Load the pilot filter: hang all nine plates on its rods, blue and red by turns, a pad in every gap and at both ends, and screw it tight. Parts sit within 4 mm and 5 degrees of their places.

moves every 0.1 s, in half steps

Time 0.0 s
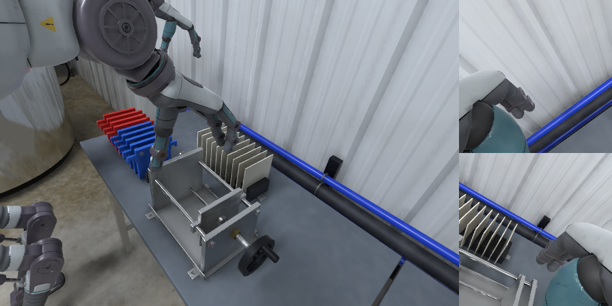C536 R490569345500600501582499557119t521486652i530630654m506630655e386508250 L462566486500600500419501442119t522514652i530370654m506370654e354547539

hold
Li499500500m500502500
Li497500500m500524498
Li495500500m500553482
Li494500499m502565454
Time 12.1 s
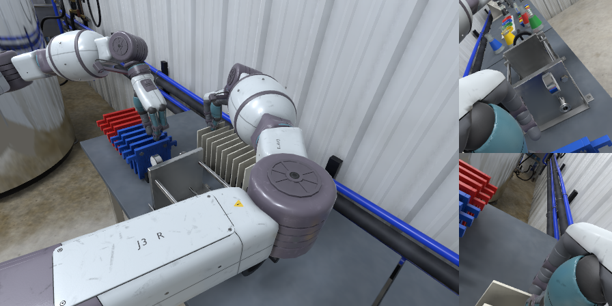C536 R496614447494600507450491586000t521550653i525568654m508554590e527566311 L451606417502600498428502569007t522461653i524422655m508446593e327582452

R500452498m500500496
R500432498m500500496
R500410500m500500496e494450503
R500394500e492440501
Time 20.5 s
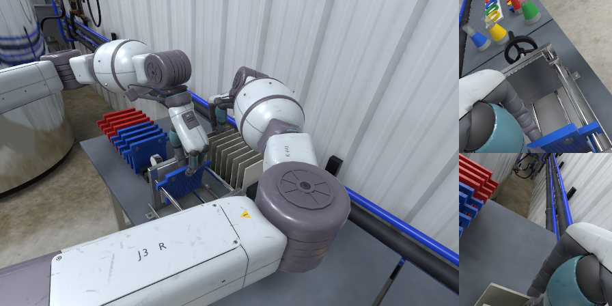C536 R501615442495600507451492587000t521546654i525567655m509554593e529565306 L481609380490599513427484567002t521457653i524427655m509444578e378576452

R502492500t501510496i502489496m500499496 L504492497508504509500i500499500
R502478498t501511496i502489496m500499496 L505488495515510518500t500503500i499497500
R502458498i502489496m500500496 L506488497520512523500t500504500i499496500
R500440498m500500496 L500488502522512525500
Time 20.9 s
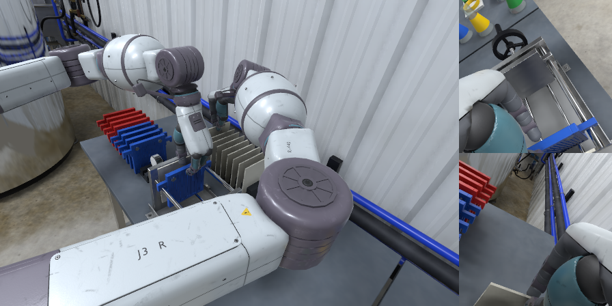C536 R501611442495600507451492587000t522547653i525565655m509554588e529563305 L482607380480595523434470569006t521460653i524424655m509444578e387571449

R498420500m500500496e496458503 L490490514517510519500m500501505e529460491
R498406500m500500496e493448505 L482492523510506510500m500500506e502474500
R498398500e491446508 L481492521505502505500m500501504
R502400498m500500496e491450506 L486496513t500501500m500500503
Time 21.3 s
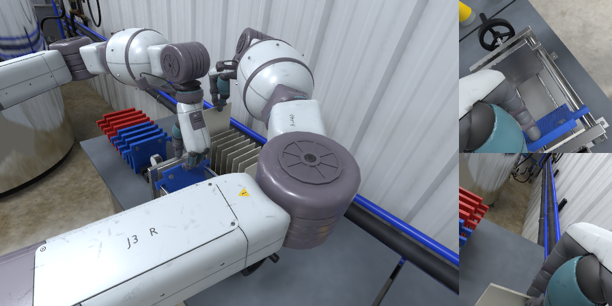C536 R501589442495600507451491587000t522547653i525565655m509554583e528554306 L478604384472591532441458568008t521462653i523422655m509445584e390566448

R514406485e495454495 L495494505i500501500m500500503
R528416471e503464479 L498490502
R544436450502496500500m500501498e514478463 L495476507497500496500m500500503
R556460436502492502500e523502443 L483464519495498495500
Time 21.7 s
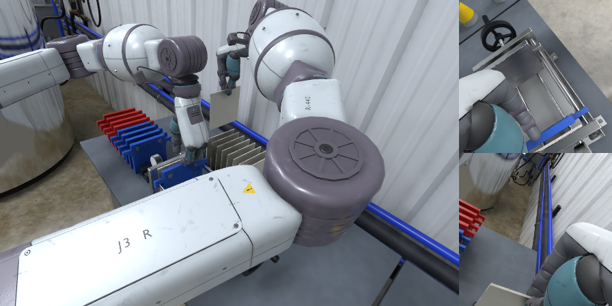C536 R508573434495600508449491586000t522547653i525565655m509554579e528546301 L477601386474591531440459569008t521462653i523422655m509445587e388564449

R561478427503490504500e527516434 L463466545493498493500
R560494423503490504500e527522433 L442478567490498491500m499500502
R551502418503488504500e526524429 L429492581488496490500m499500503
R536498413503486504500e523524423 L425494586488496488500
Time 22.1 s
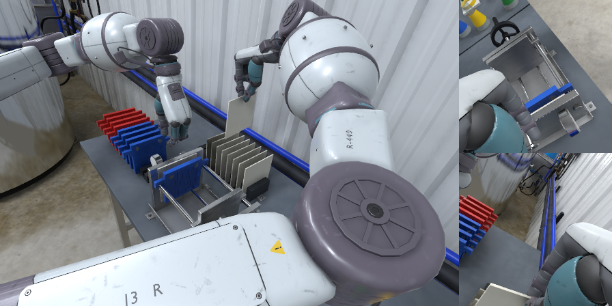C536 R520571417492599511443487581000t522547653i525565655m509555579e534550287 L465597400480595524436469570007t521462653i523423655m508445590e368566454

R508504405503488504500e522524417 L425502584486496490500m500500502
R484502405503488504500e518518416 L427500585488496490500m500500502
R459502412503488504500e514520416 L425500584488496490500
R442502419503486504500e510516427 L423500586488496490500m500501501
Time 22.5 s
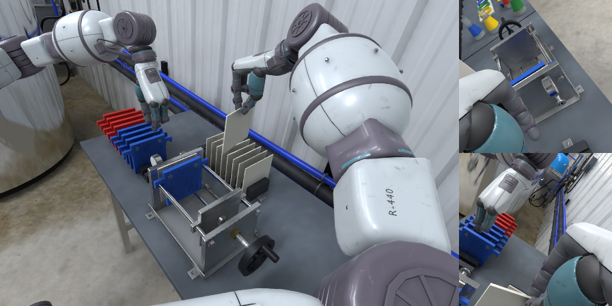C536 R514571397490598514437483575000t521547653i525565655m509555579e538554268 L449597418488598514432482571007t521462653i523423655m508445592e339571454

R432506424503486504500e507514432 L423502586488496492500
R433500426503488506500t502511497m500501500 L428500587488496490500
R432502424503488506500 L429514583488496490500
R435502426503488504500e501514443 L431526581490496490500
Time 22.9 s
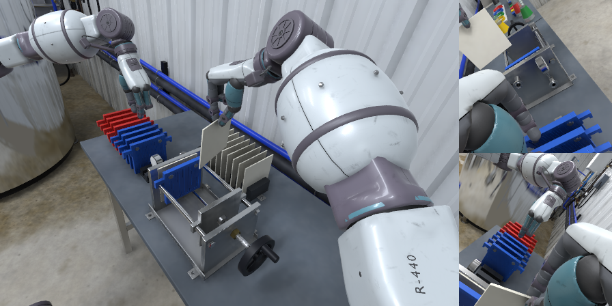C536 R500571381487598516431479569000t522547653i525565655m509556579e539558253 L433599436496600505429494570007t521462653i523423655m508446593e315573450

R440502435503488504500e499508445 L439534569490498491500
R448502446503490504500e499510456 L449538557491498493500
R463502462501492504500e499508470 L464534541495498495500e460498482
R478504475499494504500 L478524528497498496500
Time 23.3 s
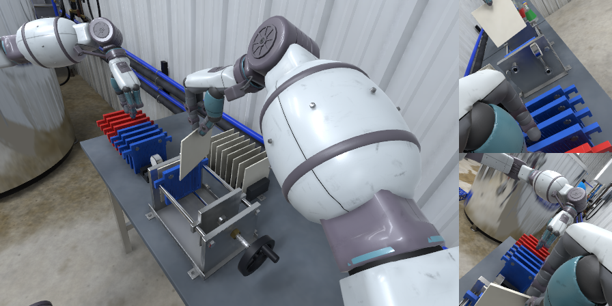C536 R490571371484597517427477564000t522547653i525565655m509556579e539559244 L424606447502600499428502569007t521462653i523423655m508446593e301574444

R488502488 L490510514
hold
hold
hold
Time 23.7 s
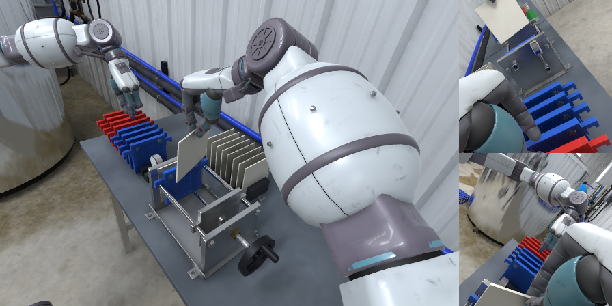C536 R489571370483597517426476564000t522547653i525565655m509556579e539559243 L423607448502600499427502569007t521462653i523423655m508446593e300574444

L500500500
hold
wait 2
R499518504502502502500 L498520498i500502500
R497540509504504501500 L498538498498500500500t500499500i500501500
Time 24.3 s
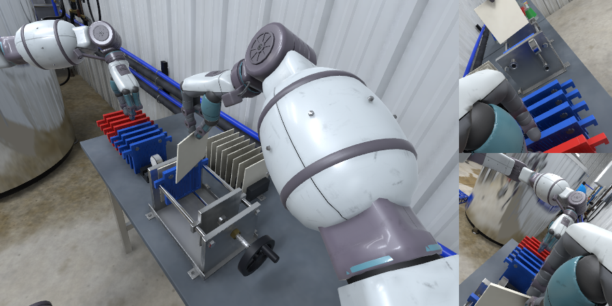C536 R489574371483597518427475564000t522547653i525565655m509556579e539560243 L422609448502600499427502569006t521462653i524424655m508446593e299574444

R494572513e501530494 L498540500
R489594516500504502500e501534494 L500532500
R485604517498516502500e500534486 L500522500
R484602515498532502500e497524472 L500516500t500499500i500502500
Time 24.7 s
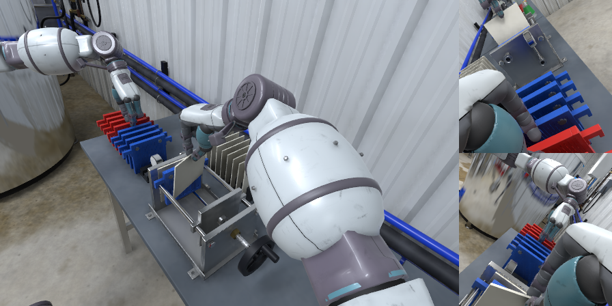C536 R487594374483597518434475570000t522547653i525565655m509556579e539567241 L423616448502600498427503569005t521461653i524424655m508446593e298576443

R486584513499538504500e497512468 L498510500t500496500i501506500
R490564510499538504500
R493542507498530502500 L500502500t500496500i501506500
R495526505500520502500t502508498i501492498 Lt500499500i500503499
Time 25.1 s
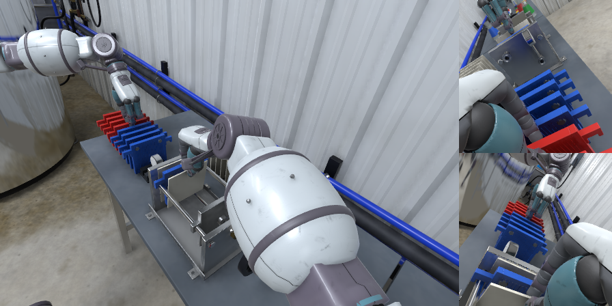C536 R485606376485597520452475584000t522547653i525565655m509556579e538569237 L422617448502600498427503569000t521458653i524428656m508446593e298576443

R498512502t501503499i501497499 Lt501495498i501507497m500500498
R500506500t500499500i500500499 L500498500t501490497i501510496m500501496
R500500500 L500488500t501489496i502511496
R500498500t500499500i500501500 L500474500t501489497m500500496
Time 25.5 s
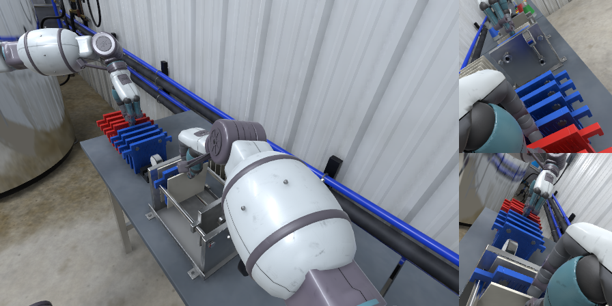C536 R485608377485597521455474586000t521545653i525567655m509556579e538569236 L422615448502600498427503569000t521457653i524430655m508447589e298576443

R499492496509490503500t500499500i500501500 L500454500m500500496
R501490494518480509500t501497500i500503500 L500436500m500500496
R500490498520476511500t500495500i499507500m500499504 L502412500m500500496
R493492505520478511500m500501505 L504396499e520476511
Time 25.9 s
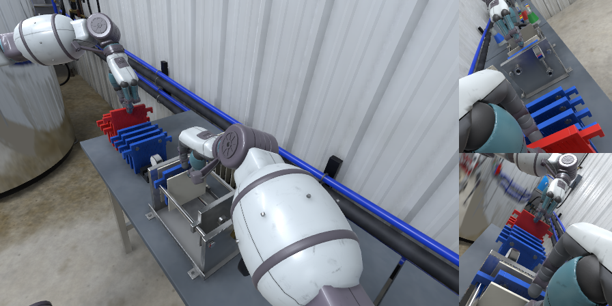C536 R484605376477593530446462575002t522542653i525572655m509555581e538575233 L423599448502600498427503569000t521457653i525430655m508446584e300574444

R481494519516484509500t500498500m500499505e501532516 L504392497m501500496
R474496529511488506500t500501500m500497506e503518530 L505392493
R478494526t500501500m500498506 L520402476m500499497
R486498515m500499505 L537420457
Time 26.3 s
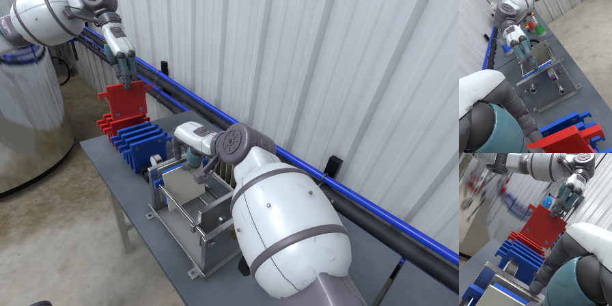C536 R479604382472590534442456568003t521541653i524575655m509553589e538580238 L425578444502600498427503569000t521457653i525430655m509446580e306568447

R495488505 L556446438502500502500
R502478500m500501503 L568470424503500504500t502489497m500499499
R514470508498502498500 L571490417503500504500
R526468522495504497500m500501502 L571498417505500503500
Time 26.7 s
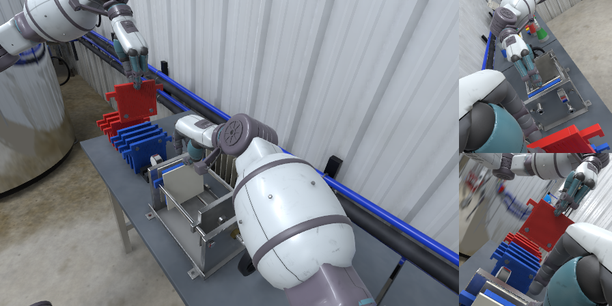C536 R481599383473590534442457569003t521541653i524575655m509554592e539578240 L440572428499600501427499569000t521457653i525430655m509444579e322567452

R544474543491506495500e507472541 L571500419505500503500e580490515
R563488558489506494500e506470558 L573500419505500503500e584484514
R576496568488508492500e505472566 L573500419505500503500e587484510
R581498571488508490500e502476571 L573500417504500501500e592484507
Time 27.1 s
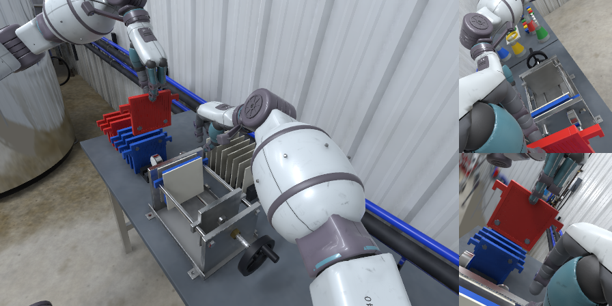C536 R495597396478594527444465575003t521541653i524575655m509554593e540572251 L455572410496600505427494568000t521457653i525430655m509444579e341564455

R581498573488508490500e501476575 L571500417504500501500e593482500
R572498577488510490500e498472582 L571500417505500503500e597478496
R535500585488510488500e491466591 L571500417e603482495
R496500594488508488500e485460602 L573498417504500501500e604478489
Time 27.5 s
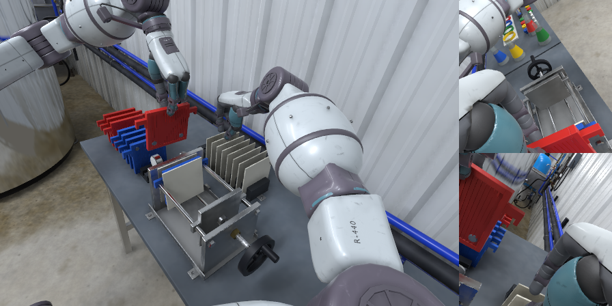C536 R507597413485597519447476581003t521541653i524575655m509554593e539567269 L471572392493599508428490568000t521457653i525430655m509444579e362559454

R468510597488508488500e480460607 L571500419505500503500e601478483
R461518596490510488500e475466602 L570500421505500503500e600474477
R482528584490508490500e475480589 L563500428e587480473
R506534570492506491500e476492575 L553500440502500502500e569484476
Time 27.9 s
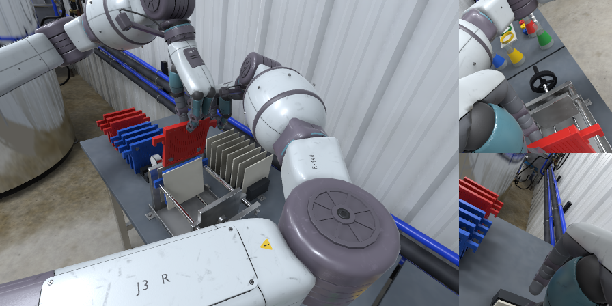C536 R502601431492599510450488586003t521541653i524575655m509554593e534560292 L485572376490599511428485568000t521457653i525430655m509444579e384554449

R517532550495506493500e482500552 L537500457e548488482
R514522534497504496500e488504535 L524500472502500500500
R505510517500502498500 L510498486
hold
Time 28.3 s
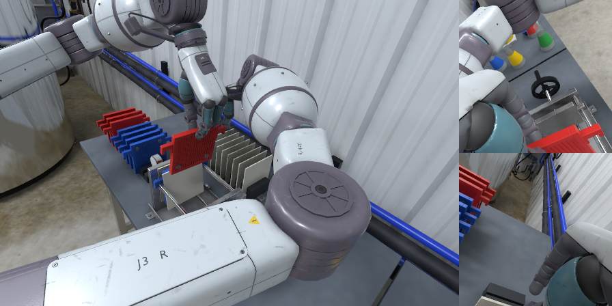C536 R505605438495600507452491587003t521541653i524575655m509554593e531561300 L489572370490599512428484567000t521457653i525430655m509444579e393552446

hold
hold
hold
R502520500 L500520502500498500500
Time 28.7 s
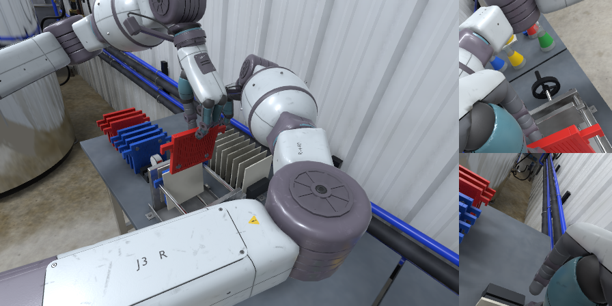C536 R505606438495600508452491587003t521541653i524575655m509554593e531561300 L489572371490599512428485567000t521457653i525430655m509444579e392552446

R502538500 L497542507502494500500
R500542502 L494572511
R500532502 L490592514e472546515
R498522502 L488604512e472548513
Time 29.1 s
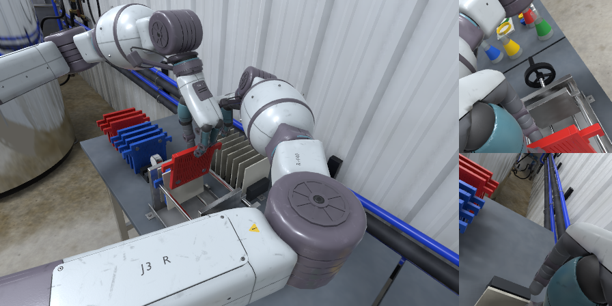C536 R505614438495600508452491587003t521541653i524575655m509554593e531565300 L488589373490599513426484565000t521457653i525430655m509444579e389559448

R500516500t500501500i500499500 L486598513
R500510498t500505500i500495500 L488584510
R503506495 L491566510
Rt500504500i501495500 L495542505
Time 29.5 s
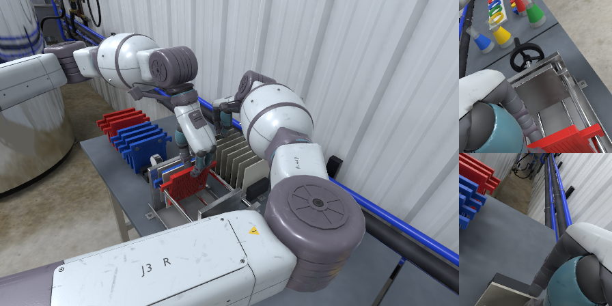C536 R505616437495600508452491587000t522545653i524570655m509554593e531567300 L486606375490599513426484565000t521457653i525430655m509444579e383569450

Rt500504500i501495500 L496524503t502492498i501508498
R502498498t500504500i501495500 L498512500t500497499i500503499
Rt500501500i500497500 L500506500t500501500i500500499
Rt500504498i500495498m500500499 L500500500i500499500
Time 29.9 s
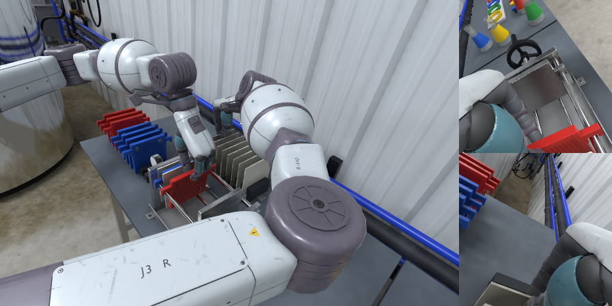C536 R505615437495600508452491587000t521547654i525568656m509554593e532567299 L485609375490599513426484565002t521459653i524429654m509444579e382572451

Rt501509497i501491497m500500496 L502498500502500502500i500499500
R500494500t501512496i502489496 L504492499508506509500t500501500i500499500e529474491
R500482498i502490496m500500496e500482500 L506488497515512518500t500503500i500497500
R502466498t501512496i502489496m500500496 L504488499520514523500t500504500i499496500
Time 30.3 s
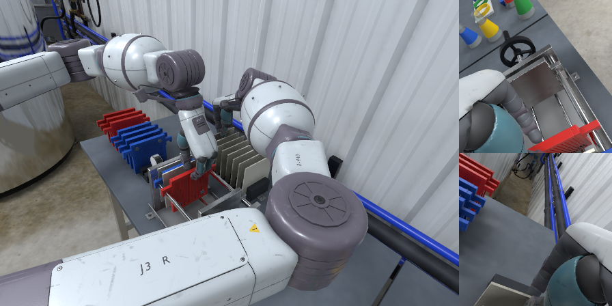C536 R505614437495600508452491587000t521548653i525566655m509554588e532565299 L486607376484597519430476567004t521460653i524427655m509444579e388567449

R502452498m500500496 L497488505520514523500i500497500
R500438500m500500496 L485490519515510518500t501500500i499497500m500500502
R498426502e495462507 L475492531510506512500i500498500
R498422502i502488496m500500496e494456503 L476494528t500499500m500500502
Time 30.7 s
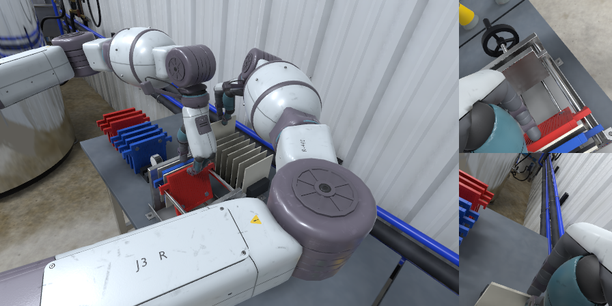C536 R506599437495600508452490587000t521548653i525567655m509554583e531559300 L482605381473591532440458569008t522462653i524423655m509444580e393562447

R498420502e493456505 L485496517500502502500t500499500m500500502
R502424498m500501497 L495496505m500500502
R505424495 L500490502500498500500t500502500i500498500m500499504
R512430486 L500484502502492498500t500506500i499494500m500501508
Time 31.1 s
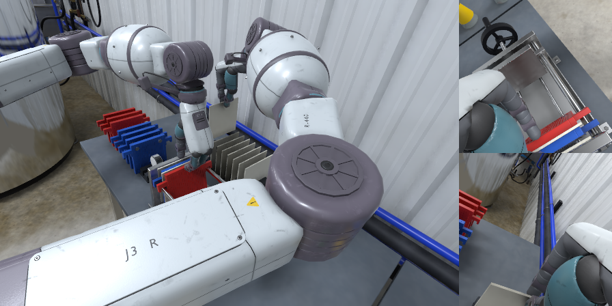C536 R506584436495600508452490587000t521548653i525566655m509555580e530551300 L481604382473591531440459569008t522462653i524421655m509444583e391561447

R520432476e501464482 L497476505501484494500t500509500i498489499
R532446462500498500500 L488470512499476492500t500511500i498488499m500500503
R540458451500496500500 L479466522498470490500t500511500i498490500m500500503
R548480445502494502500 L473474531498466488500t500511500i499491500
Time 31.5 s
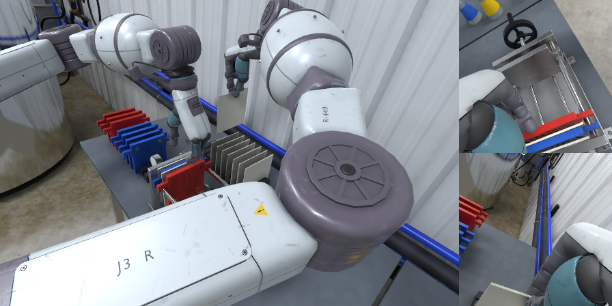C536 R513571427495599509450490586000t521548653i525566655m509555580e531546294 L478597385474593526425463555029t521475653i522407654m509445591e385558449

R549490443503490504500 L468486538498466488500t500511500i500491500m500501503e424492519
R548500437503490504500e518516448 L464494541498464488500t500512500i500490500e418492518
R542498436502490502500e517514444 L462498541498464488500t500512500i500490500e421500513
R528498428502490502500e517516442 L462498541498464488500t500511500i500489500
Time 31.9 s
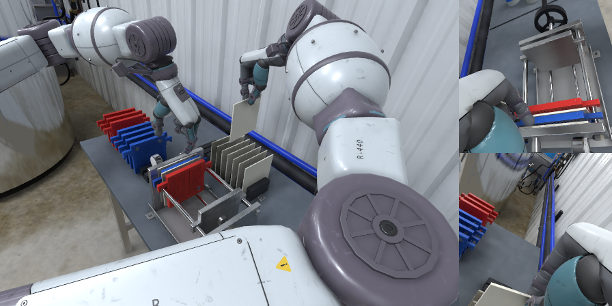C536 R523571414493599511444487582000t521548653i525566655m509555580e535550283 L470596393477596517410472534049t521490653i521394654m509446592e368557453

R514500425503490504500e516516437 L462500541500464488500t500510500i500490500
R494502426503490504500e513514435 L462500541500464488500
R478502429502490502500e511516433 L462500541498464488500
R462502433502490502500e508514442 L462502541498464490500
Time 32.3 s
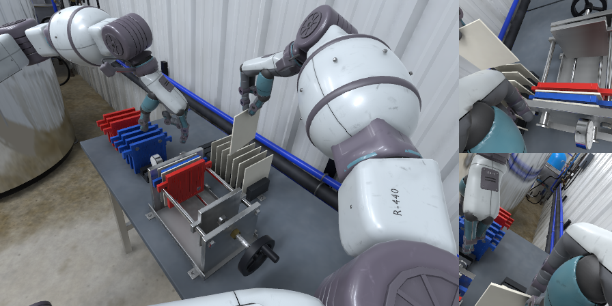C536 R521571398491599514438483577000t521548653i525566655m509555580e538553268 L462596402482598510402481508061t521498653i521386654m509446593e351558454

R453502439501490504500e506516442 L462504541498464490500
R448498442503490504500e503506449 L464504539500464488500
R446504442501490504500 L462516537500466488500
R446496442503490504500 L466514538500466488500
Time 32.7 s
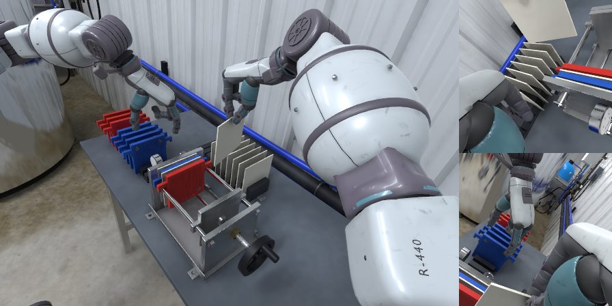C536 R509571385488598515433481572000t521548653i525566655m509555580e539556256 L455598410489599505402490482061t521498653i521386654m509446593e335561454

R448502442503490504500t502511497m500501499e500512453 L464526537498464490500
R448500444503490504500e500510449 L467528534498464488500
R448500444503490506500e499510456 L469530532500466488500e445514487
R453500449501490504500e498510462 L472528529500468490500
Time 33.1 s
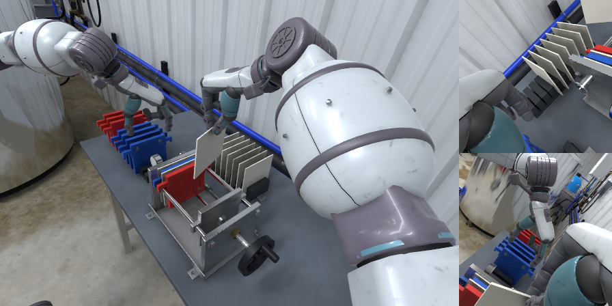C536 R498571373485597517429477567000t522548653i525566655m509556579e539559245 L448603418497600502410498457061t521498653i521386654m509446593e322565452

R462498458503492504500e497506468 L477522522501472492500
R473504470e498506474 L482520515499480494500
R483500483500496502500 L490512512499486496500
R492500491 L495508507
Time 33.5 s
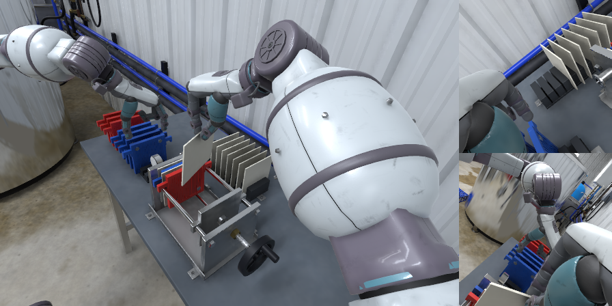C536 R493571367484597518427476564000t522548653i525566655m509556579e538559239 L445607421501600501417501444061t521498653i521386654m509446593e316567450

hold
R500500500
hold
hold
Lt500506500i501492498m499498506
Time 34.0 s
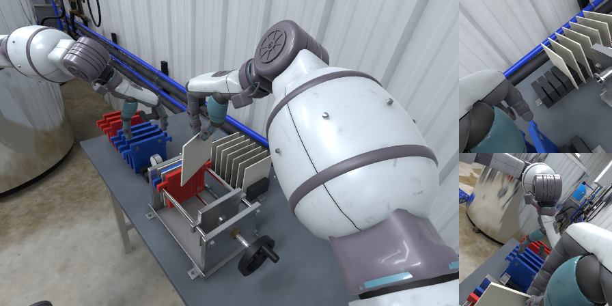C536 R492571367483597517427476564000t522548653i525566655m509556579e538559239 L445607421501600501417501444061t521498653i521386654m509446593e316567450

Lt499520497i503477492m498483529
Lt501536487i506469486m497443546
Lt502536480i507465479m498413533
Lt501523484m499421509
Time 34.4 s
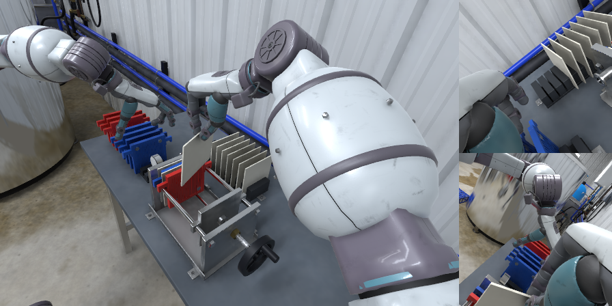C536 R492571367483597517427476564000t522548653i525566655m509556579e538559239 L445607421501600501417501444119t522533642i527353640m506391641e316567450

Lt499511488i503487490
Lt499504494i501496497m500479493
Lm500489495
R500504500 L500502500t500498501i500501502m500497501
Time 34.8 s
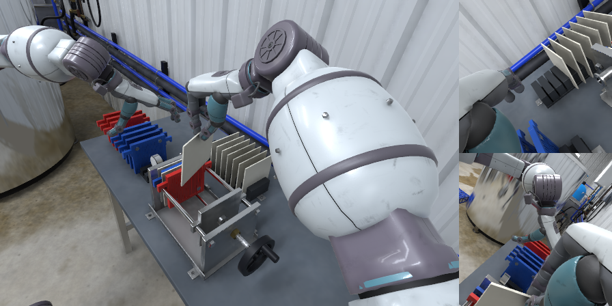C536 R492571367483597517427476564000t522548653i525566655m509556579e538559239 L445607421501600501417501444119t522544630i530340630m505342633e316567450

R498520502503502504500 L500518500t500494505i500505505m500505506
R497542505505504505500 L500536500500498498500t500491509i500509508m500510509
R493572509503504504500e500532486 L502540500t500489509i500510509m500511509
R488594514500504502500t503512496e500534490 L502532500500500500500t500489508i500511509m500511508
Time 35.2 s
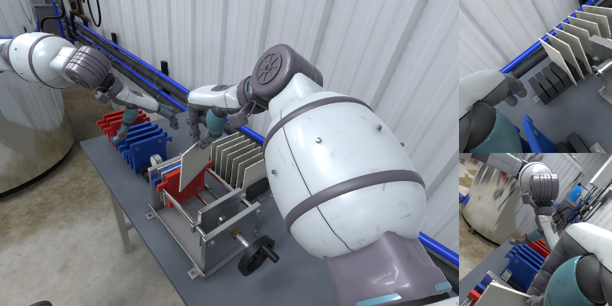C536 R492580368481596520429473565000t522548653i525566655m509556579e538564237 L445613421501600501417502444119t521535639i530349639m506351642e315569450

R485604517498516502500e499532482 L500522500t500491506i500511508m500511508
R484602515498532502500e496526474 L500516500t500494504i500511508m500511507
R486584513498538502500e495516470 L500508500t500496502i500511507m500511507
R490564510499538504500e495504472 Lt500497502i500511507m500511505
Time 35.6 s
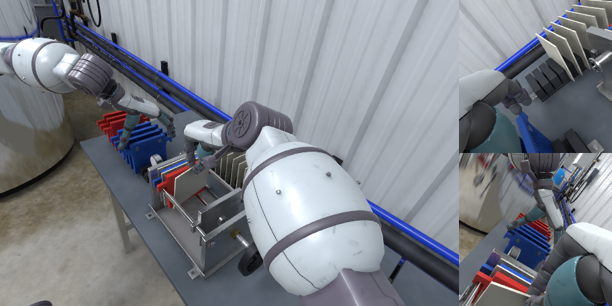C536 R489601372483596521443474578000t522548653i525567655m509556579e538570233 L445617421501600501417501444119t522525645i530362649m506365652e315570450

R493542507499530504500e496496478 L498502500t500497502i500511505m500511503
R496524503500518502500t502508497i501491497 Lt500495503i500511503m500510501
R498512502500508500500t500503499i500497499 Lt500492504i500511501m500501500
R500506500500504500500t500499500i500501500 Lt500490505i500500499m500498500
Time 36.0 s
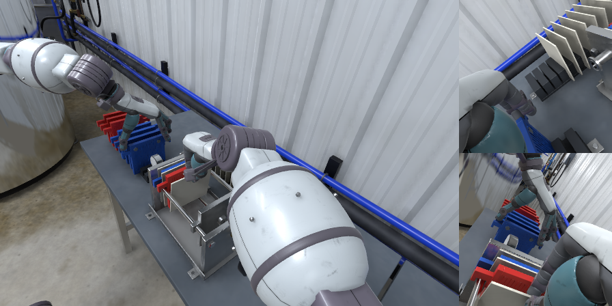C536 R488608373485596522456473586000t522548653i525567655m509556579e537569230 L445617421501600501417502444119t521519649i529379656m506376654e315570450

R500500500 Lt500490504i500499498
R500498500502498500500i500501500 Lt500489502i500501499
R500494498509490503500t500499500 Lt500499500i500502500m500502500
R501490496515480508500t501497500i500503500 Lt500499500i500504501m500505500
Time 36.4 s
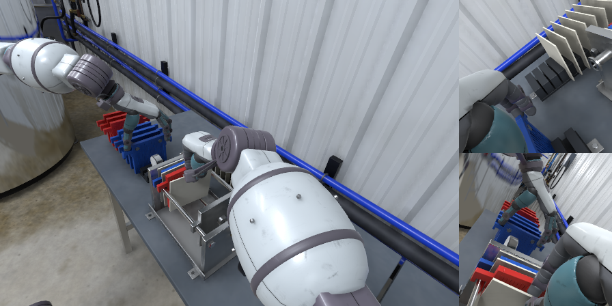C536 R487608373484596523455472585000t522547653i525569655m509556579e537571230 L445617421501600501417502444113t522509653i529380654m506371654e315570450

R498490500520476511500t500493500i499508499m500499504 Lt500495502i500506502m500508501
R491490508520476511500i499506499m500498509 Lt500491502m500505501
R481494521515482508500t499497500m500499509 Lt500486503i500508500m500510500
R473496531509490505500m500501505e506516535 Lt499488503
